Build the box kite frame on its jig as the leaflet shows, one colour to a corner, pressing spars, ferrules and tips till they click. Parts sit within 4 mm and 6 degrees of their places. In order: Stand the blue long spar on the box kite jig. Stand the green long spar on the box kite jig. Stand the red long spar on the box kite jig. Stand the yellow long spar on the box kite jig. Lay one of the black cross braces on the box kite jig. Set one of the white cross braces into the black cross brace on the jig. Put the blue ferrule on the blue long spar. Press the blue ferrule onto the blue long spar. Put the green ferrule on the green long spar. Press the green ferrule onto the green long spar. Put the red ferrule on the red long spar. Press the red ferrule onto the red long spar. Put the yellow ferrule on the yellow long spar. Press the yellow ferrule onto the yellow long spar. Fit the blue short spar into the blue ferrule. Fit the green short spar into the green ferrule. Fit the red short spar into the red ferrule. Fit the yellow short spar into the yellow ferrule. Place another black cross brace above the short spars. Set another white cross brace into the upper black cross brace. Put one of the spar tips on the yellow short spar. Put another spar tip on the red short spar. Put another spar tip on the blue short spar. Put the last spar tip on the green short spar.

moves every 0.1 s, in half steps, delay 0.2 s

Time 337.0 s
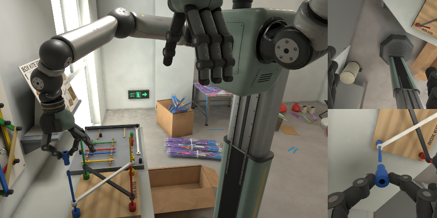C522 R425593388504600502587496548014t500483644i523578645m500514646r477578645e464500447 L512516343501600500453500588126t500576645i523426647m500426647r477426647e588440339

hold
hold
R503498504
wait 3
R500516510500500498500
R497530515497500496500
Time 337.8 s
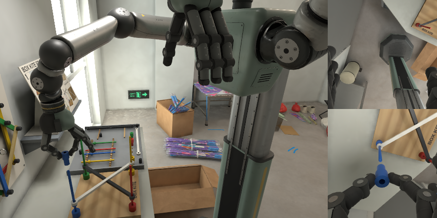C522 R425593387504600502587496548014t500483644i523578645m500514646r477578645e464499447 L512516343501600500453500588126t500576645i523426647m500426647r477426647e588440339

R498528511
R503518504
R506516501
R506514501
R504506501
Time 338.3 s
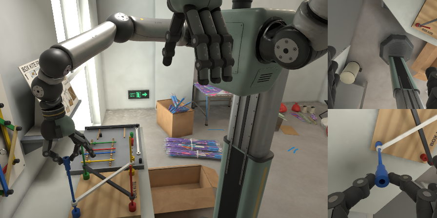C522 R425600389506600501587495548014t500483644i523578645m500514646r477578645e463504447 L512516343501600500453500588126t500576645i523426647m500426647r477426647e588440339

hold
hold
hold
R501508506t500506498m500491497
R501516506t500499500m500499500
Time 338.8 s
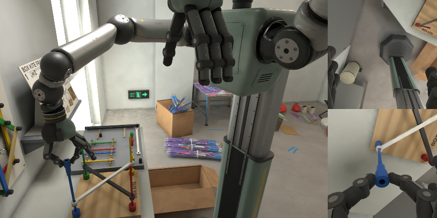C522 R425601388506600501587495548014t500483644i523578645m500514646r477578645e463505447 L512516343501600500453500588126t500576645i523426647m500426647r477426647e588440339

R503516506m500501500
R503510504
R503504504t500499500
R503500506i500502499m500501500r500502499
Rt500495500i500503499m500505500r500503499
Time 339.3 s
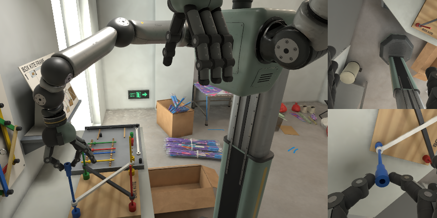C522 R425604388506600501587495548018t500481645i523578645m500516647r477578645e464507446 L512516343501600500453500588126t500576645i523426647m500426647r477426647e588440339

R503494506t500492500i500513493m500508500r500512494
R503476504t500494500i500517490m500506500r500514492
R505460505t500497500i500516490r500513492
R523468514i500512491r500512491
R537486524i500507494r500510493
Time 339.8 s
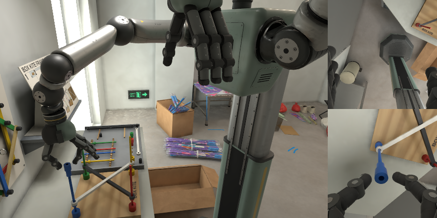C522 R425600388505600500587495548031t500474645i523594636m500523647r477592637e463504447 L512516343501600500453500588126t500576645i523426647m500426647r477426647e588440339

R528504519i500505496
R510514510r500504497
R503518504
R502520502
R505524503t500499501
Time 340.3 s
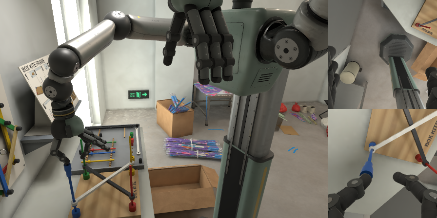C522 R430600391505600500587496548030t500475644i523603629m500524647r477603629e459502453 L512516343501600500453500588126t500576645i523426647m500426647r477426647e588440339

R507526505502500498500t500497502
R507524505
R507516505t500495503
R507498505t500494503
R505482505t500494504
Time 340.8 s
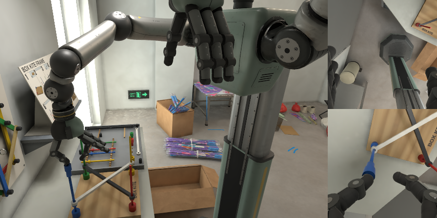C522 R430600391503600500588497548029t500476644i523603629m500524647r477603629e459502453 L512516343501600500453500588126t500576645i523426647m500426647r477426647e588440339

R503480504
Rt500501500
R505494505
hold
R503496506t500501499m500501500
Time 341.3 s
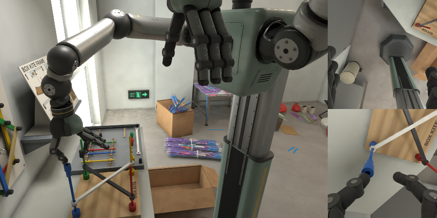C522 R430598391505600501587495548033t500473646i523603629m500524647r477603629e459501454 L512516343501600500453500588126t500576645i523426647m500426647r477426647e588440339

R502482512t500497499m500504500
R502468524500504500500m500504500
R508474566500508500500
R513490609500512500500
R515510629500512500500
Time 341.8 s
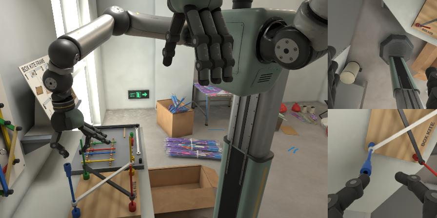C522 R431593401505600501589495545039t500471645i523603629m500527647r477603629e456496462 L512516342501600500453500588126t500576645i523426647m500426647r477426647e588440339

R515524629500512500500
R516532621500512498500
R517534617502512498500
R517538619502512500500e500516600
R519538617502514500500e507512596
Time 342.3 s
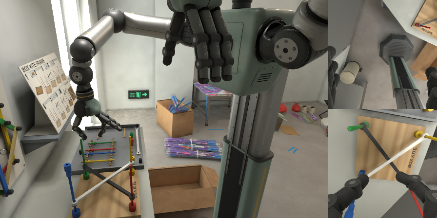C522 R435601435505600500594495534039t500471645i523603629m500528647r477603629e448498497 L512516344501600500453500588126t500576645i523426647m500426647r477426647e588440339

R519540620502514500500
R519540618500512500500
R519542620500512500500
R521546620502514500500e534538600
R524546613502514500500e540538597
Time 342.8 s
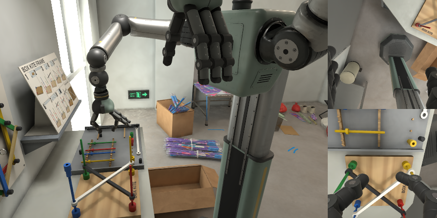C522 R440612465505600500597496523039t500471645i523603629m500528647r477603629e453504527 L512516343501600500453500588126t500576645i523426647m500426647r477426647e588441339

R524546613502514502500
R526548613500514502500e556534585
R528550611500514500500e561530582
R530550610500514500500
R532552608502514502500
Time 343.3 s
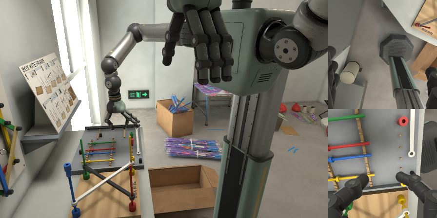C522 R446625496505600499599495509039t500471645i523603629m500528647r477603629e468513552 L512516344501600500453500588126t500576645i523426647m500426647r477426647e588441339

R533556608502516502500
R530556602500516502500
R525548583500514500500
R519538562502512500500
R513530536500510502500
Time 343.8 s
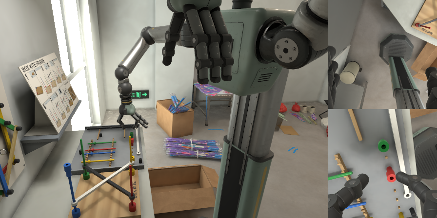C522 R453641524504600500600496495039t500471645i523603629m500528647r477603629e483516566 L512516344501600500453500588126t500576645i523426647m500426647r477426647e588440339

R507522519500508502500
R503514508
R504506499
R504502497
hold
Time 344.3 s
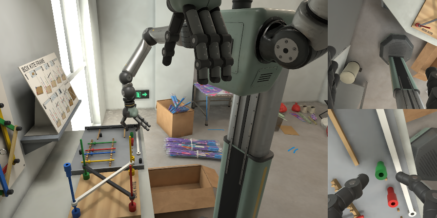C522 R455647529504600500599496489039t500471645i523603629m500528647r477603629e483517566 L511516344501600500453500588126t500576645i523426647m500426647r477426647e588440339

R502498500
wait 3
R502498498
R501498494
hold
hold
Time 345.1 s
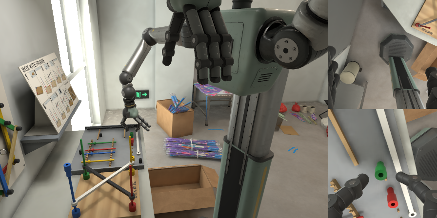C522 R455647528504600500599496489039t500471645i523603629m500528647r477603629e483517566 L512516344501600500453500588126t500576645i523426647m500426647r477426647e588440339

hold
R502514498t500503500m500496500e492512491
R500528498t500507500m500493500
R502526500t500510500m500490500
R502514500t500511500m500490500
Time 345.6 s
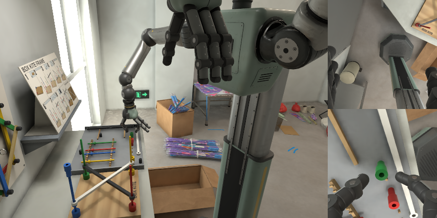C522 R455650528504600500599496489034t500473645i523603629m500525647r477603629e481519564 L512516344501600500453500588126t500576645i523426647m500426647r477426647e588440339

R502506500t500504499m500494498
R504500499t500501500m500499500
Rm500499500
Rt500505499i500499501m500492498r500499501
Rt500510497i500496504m500485495r500496504
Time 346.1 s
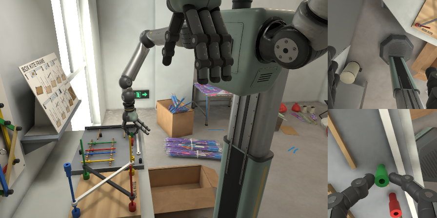C522 R454653528504600500599496489019t500480645i523603629m500517646r477603629e480520563 L512516344501600500453500588126t500576645i523426647m500426647r477426647e588440339

Rt500513495i500493506m500482492r500492506
Ri500493506r500493506
Rt500513495i500493505m500483492r500494505
R502496500t500512496i500493505r500493505
R502488500i500494504
